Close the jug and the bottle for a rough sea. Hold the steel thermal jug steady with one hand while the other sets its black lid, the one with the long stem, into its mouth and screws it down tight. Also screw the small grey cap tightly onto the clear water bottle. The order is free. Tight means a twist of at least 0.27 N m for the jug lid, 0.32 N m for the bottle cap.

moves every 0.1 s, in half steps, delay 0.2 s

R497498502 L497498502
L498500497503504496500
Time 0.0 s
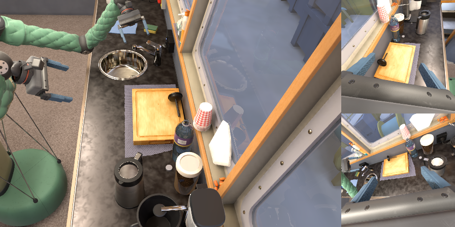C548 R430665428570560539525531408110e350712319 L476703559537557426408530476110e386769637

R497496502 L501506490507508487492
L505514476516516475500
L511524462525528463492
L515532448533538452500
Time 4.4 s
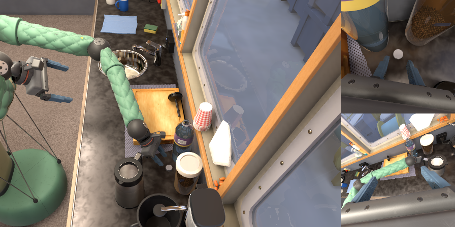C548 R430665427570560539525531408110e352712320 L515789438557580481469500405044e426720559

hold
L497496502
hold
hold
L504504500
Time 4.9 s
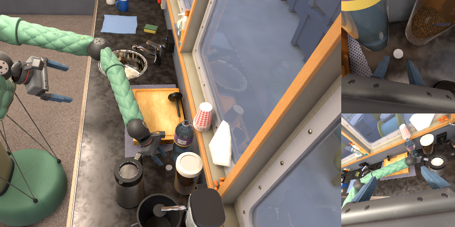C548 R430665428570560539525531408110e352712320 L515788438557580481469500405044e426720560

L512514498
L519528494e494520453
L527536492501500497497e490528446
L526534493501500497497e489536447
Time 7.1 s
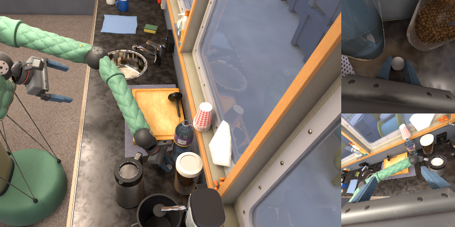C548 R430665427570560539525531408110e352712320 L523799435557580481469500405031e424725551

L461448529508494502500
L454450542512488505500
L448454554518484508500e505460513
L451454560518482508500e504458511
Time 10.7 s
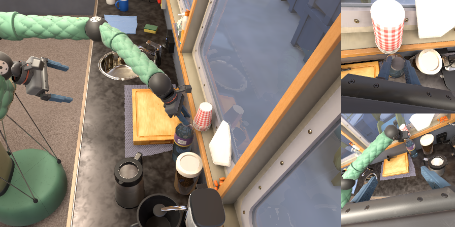C548 R430665428570560539525531408110e352712320 L538732452559580487478500402031e426691559

hold
L498500501
hold
hold
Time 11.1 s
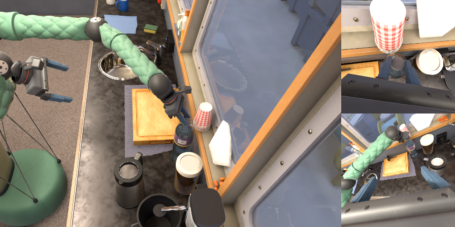C548 R430665428570560539525531408110e352712320 L538733452559580487478500402031e426692559

L498500501498500501517
hold
hold
hold
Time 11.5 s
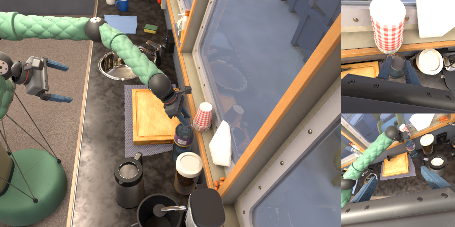C548 R430665428570560539525531408110e352712320 L538733452559580487478500402033e426692559

L493492504
L485488506
L477484508500500500508
L468482509499502498500
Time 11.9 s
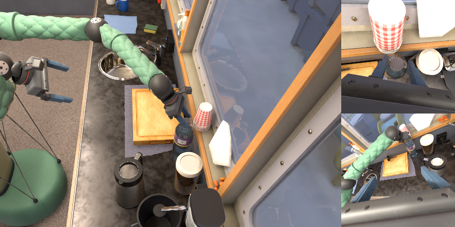C548 R430665427570560539525531408110e352712320 L538733452558580487478500402048e427692560

L467488511498502492517
L467502511497504486500
L471524509493506479521
L478550510491508471500e501538543
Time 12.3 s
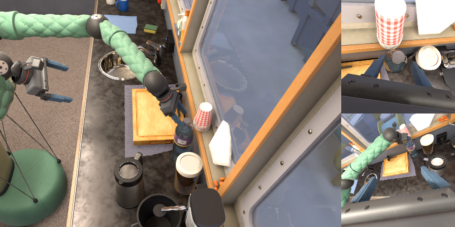C548 R430665428570560539525531408110e352712320 L532731453562577485477500403073e427691569

L483570510489508465514e499558547
L485580511486510459500
L483590510485512458500
L479592512486512455500
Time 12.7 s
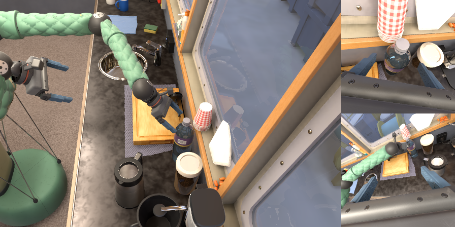C548 R430665428570560539525531408110e351712319 L528743455576560477471499404108e426701582

L481574511488508463500e489594522
L488536507494504481500e495546503
L494504501e500514491
Le501510486
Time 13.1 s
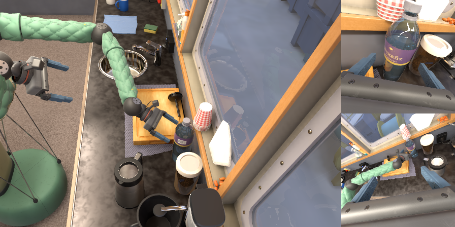C548 R430665428570560539525531408110e352712319 L524760457588535467465500406108e424718589

hold
hold
hold
hold
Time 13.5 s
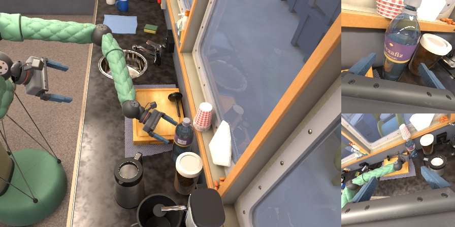C548 R430665427570560539525531408110e351712319 L524760457588534467464500407108e424718589

R496494505 L499496503
R494492506
hold
hold
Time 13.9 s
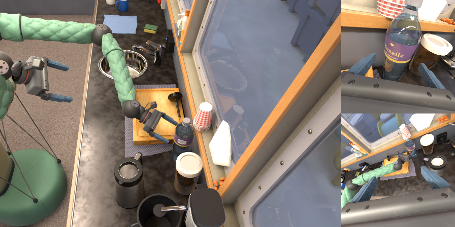C548 R430665428570560539525531408110e352712320 L524761457588534467464500407108e424718589

hold
L508500498
L518506492
L532512487
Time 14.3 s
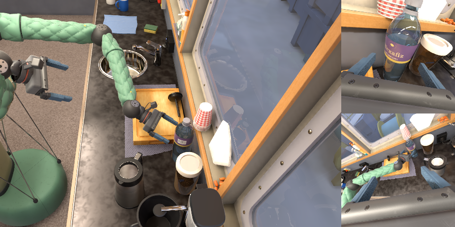C548 R430665428570560539525531408110e353712320 L525761457588534467464500407108e424719589

R499498503499500498497 L544516485
R508502507493496495500 L548516483
R519506514484490493500 L545514482
R541514525472482486492 L537510488
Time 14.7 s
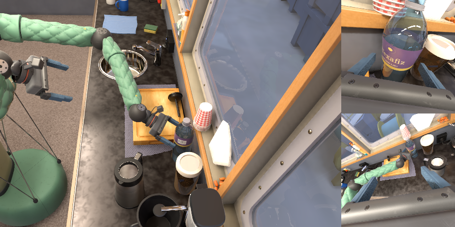C548 R431665428570560539526529408107e353712320 L534765453588534467464500407108e425721581

R561522532460476479481 L526508493498502501460
R577532539450470475500 L512502498498500501460
R583536543441464473489 L501496502499500498460
R589538544436462472500 L497494502499500498490
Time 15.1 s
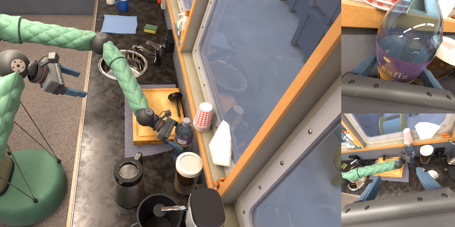C548 R444671434572560535544499410088e368717328 L541767451587535466464499407085e425722575

R591536543437462473488 L497494502500500500490
R591536543435462474500 L496494500500500500490
R590538541435462474490 L497494502500500500490
R590538541436462476500
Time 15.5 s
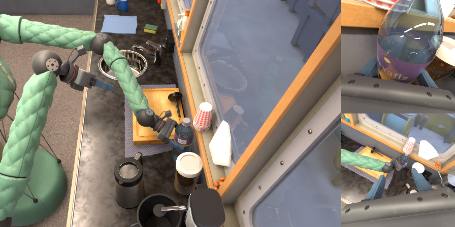C548 R464680443575561527562451438065e383721338 L540767451588534466464500407082e425722575

R590538541435462482493
R587538536433458487500
R577538528434456496500
R571542516432450506500
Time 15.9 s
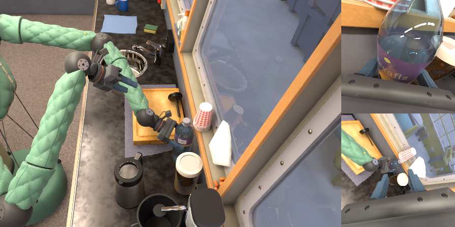C548 R484689452576562520565425488048e394721347 L540767451588534466464500407082e425722575

R566542507435446516500
R559540499439442523500
R555540497439436527497
R554540497448432529500 L497492502
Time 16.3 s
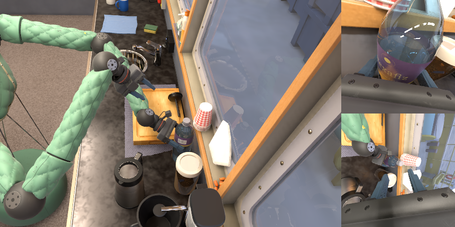C548 R499699453562577514563440549048e403715354 L540767451588534466464500407082e425722575

R555540497451430532500 L494490501
R554538497456426532500 L488486500
R551536497463424532500 L481484499
R551536497468422534500 L471482498
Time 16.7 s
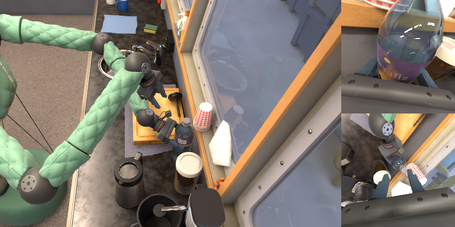C548 R511708452536593509535478591045e412709365 L540767451587535466464500407082e425722575

R546534497475424533500e549460571 L463484495
R540536498482434529500e540444563 L462488494e500512488
R532536496488446523500e533458559 L463488495e500510491
R521536497493464516500 L473492497e500510488
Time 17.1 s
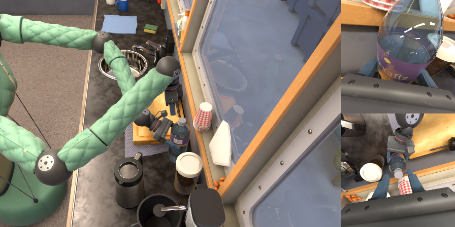C548 R522717451509600503484499599045e420699376 L534766449587535466464500407082e425721578

R512534500496480509500 L484498500e500518484
R503526501 L491500500e501514481
R498516501500498500500 L494498501
R497504502
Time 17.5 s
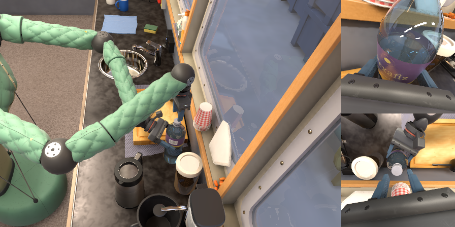C548 R526725451500600500466500594045e423698381 L530767449587535466464500407082e425722578

L495490503499500498500
hold
hold
hold
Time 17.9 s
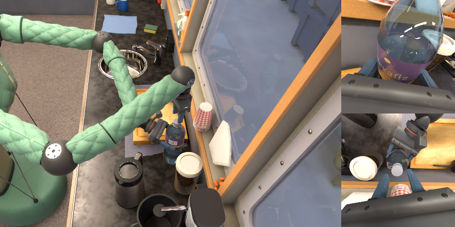C548 R526726451500600500465500594045e423699381 L530767449588534466464500407082e425722579

R497496502
L496492500
R494496501 L493490499
L494490501
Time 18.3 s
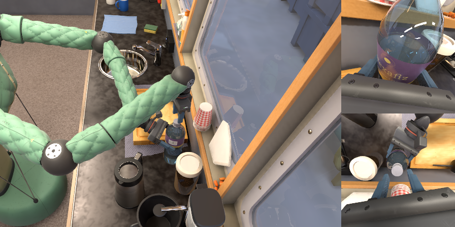C548 R526726451500600500466500594045e423699381 L530767448588534466464500407082e425722579

hold
hold
hold
R498506501 L497492502
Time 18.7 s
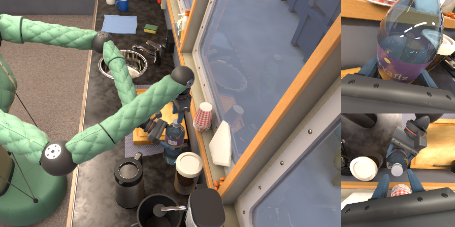C548 R526726450500600500466500594045e423699381 L530767448588534466464500407082e425722579

R499516498
R499524498
R499526498
R498520501
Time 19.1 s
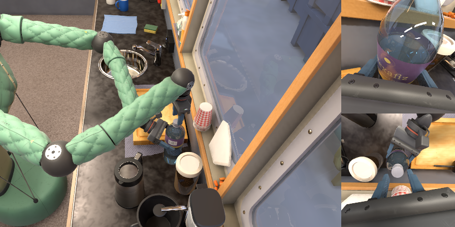C548 R526730450500600500466500594045e423701380 L530767448588534466464500407082e425722578

R497512504
R496504505
hold
hold
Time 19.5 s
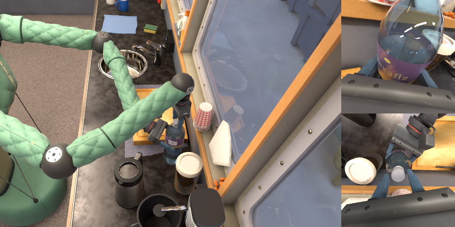C548 R526734450500600500466500594045e422703380 L530767448588534466464500407082e425722579

R497494502500500500460
R497496502500500500460
R497496502500500500460
hold
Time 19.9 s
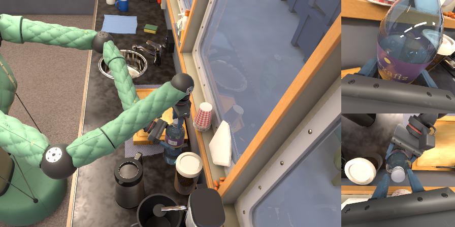C548 R526734450500600500466500594045e422703380 L530767448588534466464500407082e425722579

R497494502500500500490
R497494502500500500490 L497490502499500498500
R497494502499508498490
R497496502499546498500 L497492502
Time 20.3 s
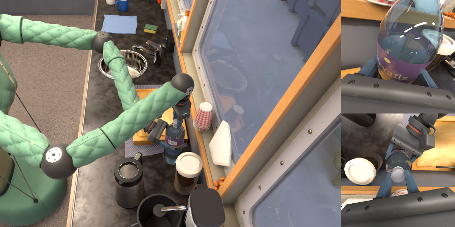C548 R526734450500600500466500594031e422703380 L530767448588534466464500407082e425722578

R497496502500586500500
R497496504500604500500
R497496504500608500500
R497496504500608500500
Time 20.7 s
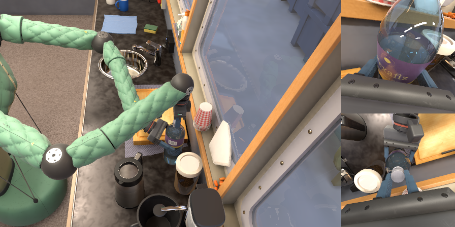C548 R526734450500600500518500598031e422704380 L530767448588534466464499407082e425722579

R497496502500610500500
R495494503502612499500
R495494503502610499500
R497496504500608500500
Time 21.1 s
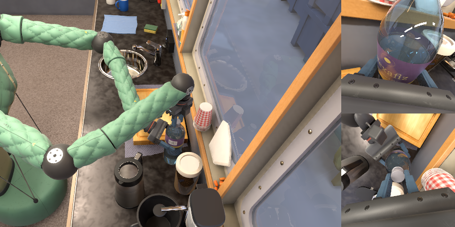C548 R526734450500600500584500555031e423705380 L530767448588534466464499407082e425722579

R497496504500610500500
R497496504501610497500
R497496504501610497500
R497494504502610499500
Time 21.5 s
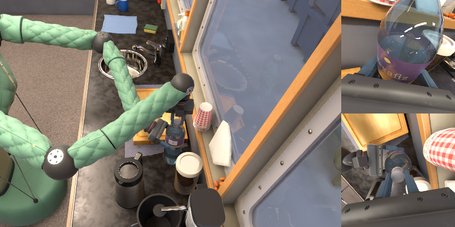C548 R526734450500600500597500477031e423706380 L530767448587534466464499407082e425722579

R497494504502608499500
R497496504499612498500
R497496504499610498500
R499494503501608497500
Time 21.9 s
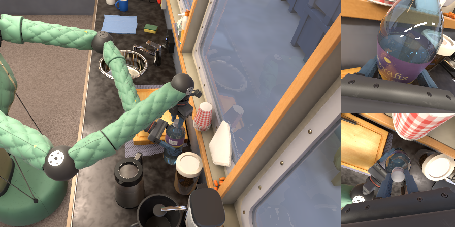C548 R526734450499600500550500413031e423708381 L530767448587535466464499407082e425722579

R499494503501610497500
R499496503499610498500
R497496504499608498500
R497494504499610498500
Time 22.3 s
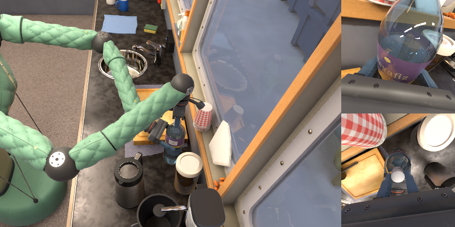C548 R526734450499600500471500404031e423710382 L530767448587535466464499407082e425722578

R498494501499612498500
R498496501501608497500
R498496501501610497500
R497496502499608498500
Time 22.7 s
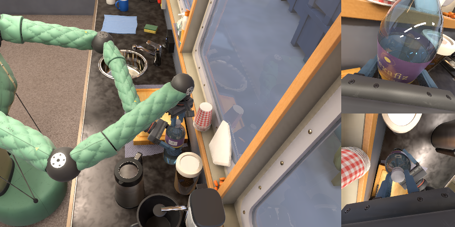C548 R526734450499600500410500456031e423712382 L530767448588534466464500407082e425722578

R497494504499610498500
R497496504499610498500
R498496501499602498500
R498496501499566498500
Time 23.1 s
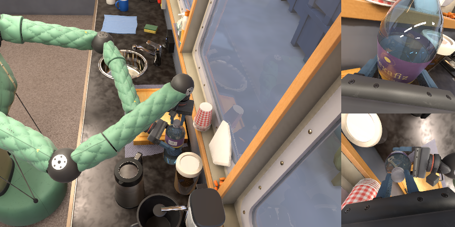C548 R526735450499600500406499534031e424715384 L530767448588534466464500407082e425722579

R498494501499524498500
R497494502
hold
hold
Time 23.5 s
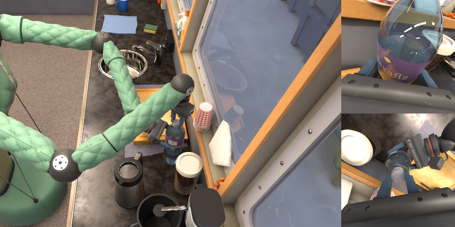C548 R526735450499600500420499560031e424716384 L530767448588534466464500407082e425722578

hold
hold
hold
hold
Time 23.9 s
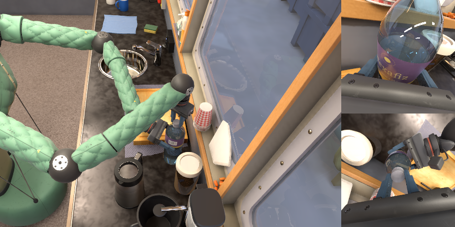C548 R526735450500600500420500560031e424716384 L530767448588534466464500407082e425722578

R497494502499500498511
hold
hold
hold
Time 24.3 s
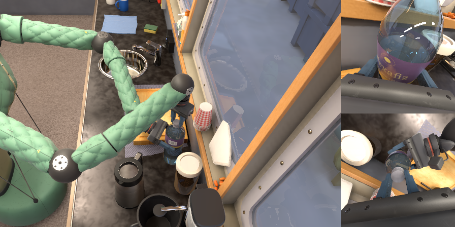C548 R526734450500600500420500560042e424716384 L530767448588534466464500407082e425722578

R497496504500474500500e508490514
R497496504500432500500e506470506
R497494502500402500500e502454499
R497492502500390500500e505456504
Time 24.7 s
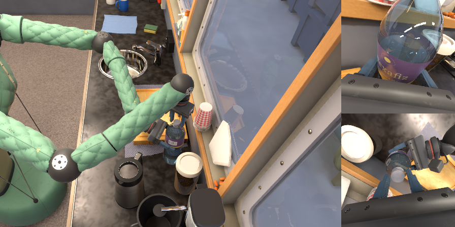C548 R526735450500600500409500540042e424712383 L530767448588534466464500407082e425722578

R497492502500388500500
R497496502500390500500
R497498502500392500500
R497496502500390500500
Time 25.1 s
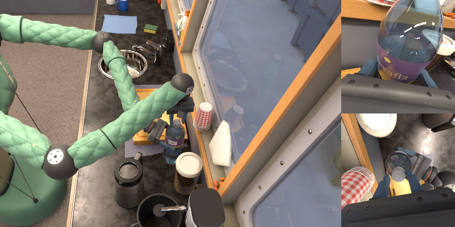C548 R526734450500600500408500460042e423705381 L530767448588534466464500407082e425722578

R497494502500388500500
R497494502500388500500
R497494502502388499500
R497494504502388499500
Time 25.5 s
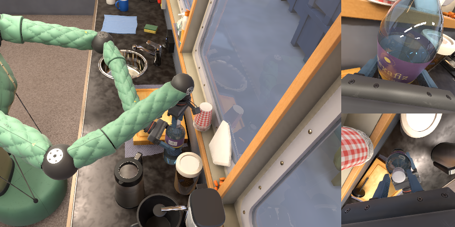C548 R526734450500600500466499406042e423704380 L530767448588534466464500407082e425722578

R497496504500392500500
R497496504500390500500
R497496502500390500500
R496496500499390498500
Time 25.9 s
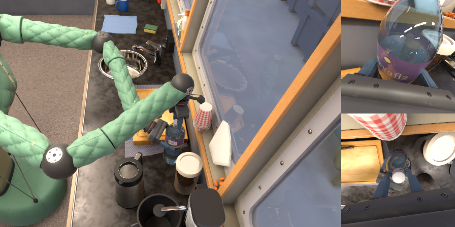C548 R526734450500600500546500411042e423703380 L530767448588534466464500407082e425722578

R497496502500390500500
R497494502500388500500
R496496505500390500500
R497496502500390500500
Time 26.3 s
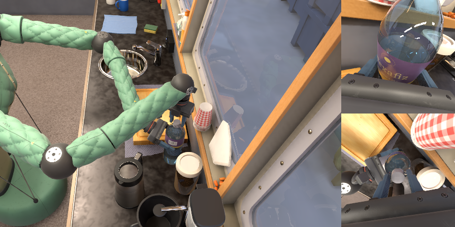C548 R526734450500600500596500473042e422702380 L530767448588534466464500407082e425722578

R497496502500390500500
R497494502500390500500
R497494504500414500500
R497494504500458500500
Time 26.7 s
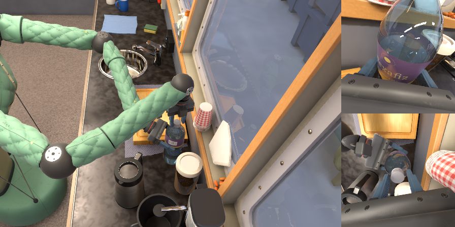C548 R526735450500600500585500553042e422701379 L530767448588534466464500407082e425722578

hold
hold
R497496502500500500460
R497496502500500500460
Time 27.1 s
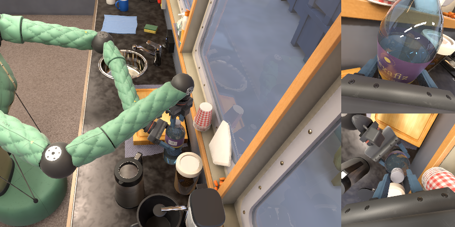C548 R526734450500600500574500567042e422701379 L530767448588534466464500407082e425722578

R497496502500500500460
R497494502499500498490
R497494502499526498490
R497496502500570500490
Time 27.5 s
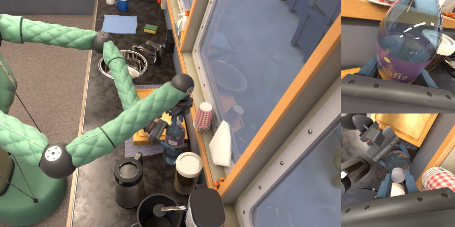C548 R526734450500600500574500568031e422701379 L530767448588534466464499407082e425722578

R497496504500600500500
R497496504500610500500
R497496504501612497500
R497496502501612497500
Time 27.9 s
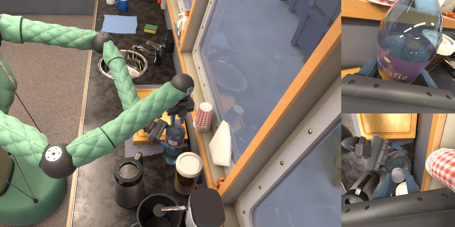C548 R526734450500600500599501510031e422702380 L530767448588534466464499407082e425722579

R497494502502614499500
R497496502500610500500
R496496505500614500500
R497496504502614499500e510506517
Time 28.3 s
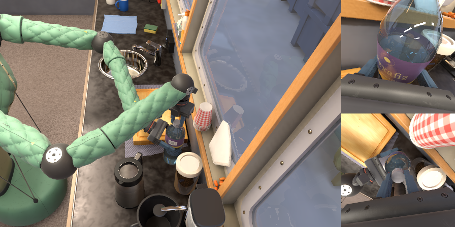C548 R526735450500600499575500434031e422703380 L530767448588534466464500407082e425722578

R497496504502612499500
R497494502502610499500
R496496505501612497500
R497496504501612497500
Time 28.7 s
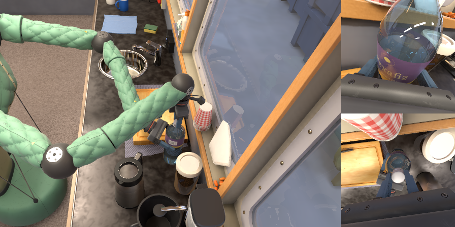C548 R526735450499600499502499400031e423703380 L530767448588534466464500407082e425722578

R497496504502612499500
R497494504502612499500
R497494504501612497500
R497496504501612497500
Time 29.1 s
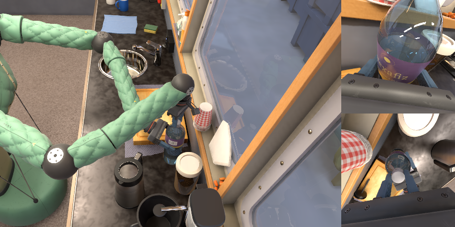C548 R526735450499600499427499432031e423705381 L530767448588534466464500407082e425722578

R497496504501614497500
R497496504501614497500
R497496504501588497500
R497496502499548498500
